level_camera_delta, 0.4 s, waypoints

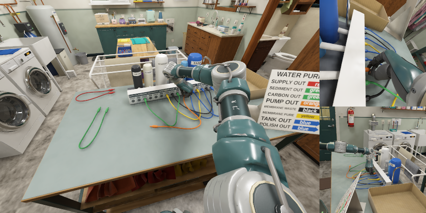R 167 483 632, 2 99 15, 99 1 -16, 0, tips 15 38 125, 26 53 126, 7 54 126, -10 43 56, -22 42 51. Base. Head -36 43. Camera 1380, 0 68 73, 100 0 0

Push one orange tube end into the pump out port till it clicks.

R495495509502500500499t505537481i493482491m498482489r500500500l500500500 B500500501 E500500
